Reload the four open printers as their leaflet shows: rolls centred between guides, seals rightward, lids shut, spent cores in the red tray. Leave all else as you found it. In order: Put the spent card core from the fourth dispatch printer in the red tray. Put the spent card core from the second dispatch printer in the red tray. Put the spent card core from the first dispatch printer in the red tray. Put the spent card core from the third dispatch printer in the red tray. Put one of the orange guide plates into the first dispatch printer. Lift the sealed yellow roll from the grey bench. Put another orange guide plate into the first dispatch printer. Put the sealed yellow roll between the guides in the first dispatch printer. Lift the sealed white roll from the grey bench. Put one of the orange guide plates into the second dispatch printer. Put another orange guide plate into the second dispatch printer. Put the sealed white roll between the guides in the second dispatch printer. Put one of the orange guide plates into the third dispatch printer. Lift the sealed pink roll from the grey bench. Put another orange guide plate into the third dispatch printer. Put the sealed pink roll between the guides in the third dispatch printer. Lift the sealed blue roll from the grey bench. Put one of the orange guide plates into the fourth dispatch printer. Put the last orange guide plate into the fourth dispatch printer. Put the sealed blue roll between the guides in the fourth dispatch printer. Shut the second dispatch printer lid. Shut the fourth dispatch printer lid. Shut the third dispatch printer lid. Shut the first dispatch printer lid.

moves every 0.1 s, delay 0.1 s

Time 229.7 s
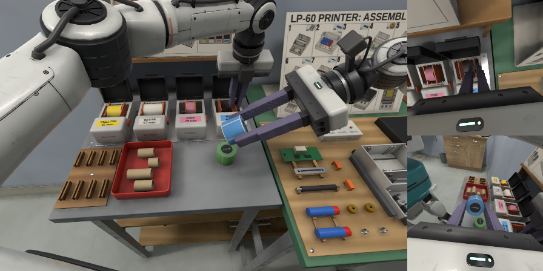C549 R515571318414550494493500600050e619544263 L524597369499599515600500507012e465526314 E512549

hold
hold
L500499500
L500492500
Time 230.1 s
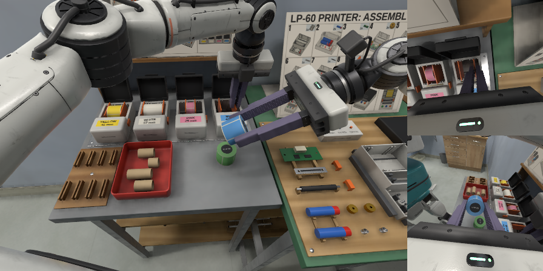C549 R515571318414550494493500600050e619544262 L524597369499599515600500506007e465526314 E512549

L500483498500500499500
L497478488499500495500
L493476475498501490540
L491473467497501487540e441481506
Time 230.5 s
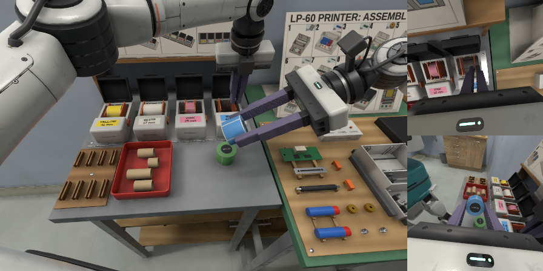C549 R515571318414550494493500600050e619544262 L523589366504599515600495506007e460523315 E512549

L490471463496501485540e441484502
L490470462496501485533
L489469461495501485500
L490469461495501485500
